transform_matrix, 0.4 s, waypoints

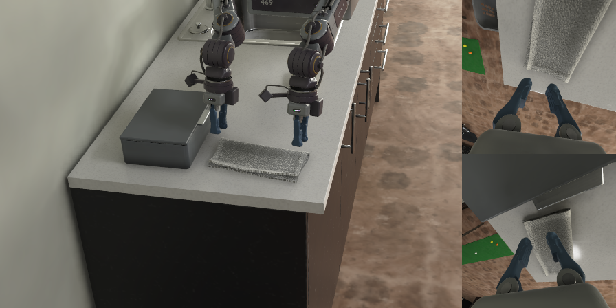R 560 -80 87, 18 -1 -98, -98 10 -18, 24. L 578 122 89, 22 -2 -98, -97 8 -22, 24. Base. Camera 2042 477 1032, -79 -28 -54, -30 95 -6
right matrix: -0.096 -0.980 0.175 0.560 -0.995 0.096 -0.008 -0.080 -0.009 -0.175 -0.984 0.087; gripper: 0.024
left matrix: -0.087 -0.972 0.220 0.578 -0.996 0.085 -0.019 0.122 0.000 -0.221 -0.975 0.089; gripper: 0.024
base: 0.000 0.000 0.000

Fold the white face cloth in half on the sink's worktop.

right matrix: -0.092 -0.981 0.171 0.526 -0.996 0.091 -0.010 -0.077 -0.005 -0.171 -0.985 0.125
left matrix: -0.088 -0.973 0.215 0.543 -0.996 0.086 -0.019 0.124 0.000 -0.215 -0.977 0.125
